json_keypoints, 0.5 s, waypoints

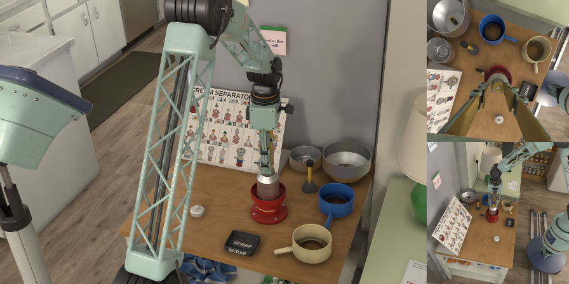R 638 -347 952, 0 0 -100, -96 29 0, 41. Base. Camera -825 -172 1992, 84 0 -54, -6 -100 -8
{"arm": {"points": [638.1, -347.6, 1072.1, 667.0, -356.2, 952.0, 609.2, -338.5, 952.1]}, "base": [0.0, 0.0, 0.000]}

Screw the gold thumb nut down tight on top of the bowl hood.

{"arm": {"points": [638.2, -347.6, 1072.0, 664.2, -332.2, 952.0, 611.8, -362.5, 952.0]}, "base": [0.0, 0.1, 0.000]}
